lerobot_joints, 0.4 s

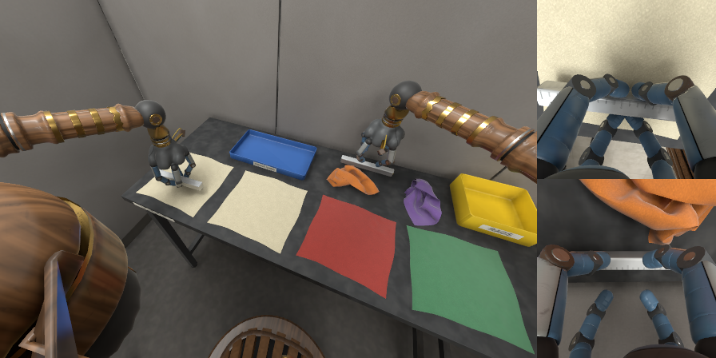R joints 32 88 -91 78 80 -82 8, 853 -183 84, 17 -2 -99, 77 62 12, 66, tips 0 -43 179, 43 0 179, 0 43 179, -43 0 179. L joints 86 96 -103 115 -90 77 -11, 525 533 44, -2 1 -100, 77 -64 -2, 26, tips 0 24 178, 18 10 175, -7 -22 177, -21 -11 176. Torso joints 266. Base. Head 18 48. Camera 112 27 658, 63 20 -75, 31 -95 0
{"right_j1.pos": 32.2, "right_j2.pos": 88.0, "right_j3.pos": -91.0, "right_j4.pos": 77.7, "right_j5.pos": 80.1, "right_j6.pos": -82.4, "right_j7.pos": 7.9, "right_grip.pos": 34, "right_thumb_x.pos": 0.0, "right_thumb_y.pos": -42.8, "right_thumb_z.pos": 179.2, "right_index_x.pos": 42.7, "right_index_y.pos": 0.0, "right_index_z.pos": 179.0, "right_middle_x.pos": 0.0, "right_middle_y.pos": 42.7, "right_middle_z.pos": 179.0, "right_ring_x.pos": -42.7, "right_ring_y.pos": 0.0, "right_ring_z.pos": 179.0, "left_j1.pos": 85.9, "left_j2.pos": 95.8, "left_j3.pos": -102.8, "left_j4.pos": 115.2, "left_j5.pos": -90.5, "left_j6.pos": 76.9, "left_j7.pos": -11.3, "left_grip.pos": 14, "left_thumb_x.pos": 0.0, "left_thumb_y.pos": 23.7, "left_thumb_z.pos": 177.8, "left_index_x.pos": 18.3, "left_index_y.pos": 9.6, "left_index_z.pos": 175.0, "left_middle_x.pos": -7.1, "left_middle_y.pos": -22.4, "left_middle_z.pos": 176.9, "left_ring_x.pos": -21.3, "left_ring_y.pos": -11.3, "left_ring_z.pos": 176.0, "t1.pos": 265.8, "forward.pos": 0.0, "left.pos": 0.0, "turn_left.pos": 0.0, "pan.pos": 17.9, "tilt.pos": 48.1}

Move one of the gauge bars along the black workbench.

{"right_j1.pos": 31.9, "right_j2.pos": 86.9, "right_j3.pos": -91.4, "right_j4.pos": 77.0, "right_j5.pos": 79.2, "right_j6.pos": -81.7, "right_j7.pos": 7.5, "right_grip.pos": 34, "right_thumb_x.pos": 0.0, "right_thumb_y.pos": -43.1, "right_thumb_z.pos": 179.3, "right_index_x.pos": 42.8, "right_index_y.pos": 0.0, "right_index_z.pos": 179.3, "right_middle_x.pos": 0.0, "right_middle_y.pos": 42.8, "right_middle_z.pos": 179.3, "right_ring_x.pos": -42.8, "right_ring_y.pos": 0.0, "right_ring_z.pos": 179.3, "left_j1.pos": 85.9, "left_j2.pos": 95.6, "left_j3.pos": -103.2, "left_j4.pos": 115.1, "left_j5.pos": -90.8, "left_j6.pos": 76.7, "left_j7.pos": -11.2, "left_grip.pos": 6, "left_thumb_x.pos": -1.0, "left_thumb_y.pos": 5.7, "left_thumb_z.pos": 166.8, "left_index_x.pos": 0.3, "left_index_y.pos": -14.4, "left_index_z.pos": 163.4, "left_middle_x.pos": 2.9, "left_middle_y.pos": 4.7, "left_middle_z.pos": 159.9, "left_ring_x.pos": 2.8, "left_ring_y.pos": 12.7, "left_ring_z.pos": 160.0, "t1.pos": 265.9, "forward.pos": 0.0, "left.pos": 0.0, "turn_left.pos": 0.0, "pan.pos": 17.8, "tilt.pos": 48.0}
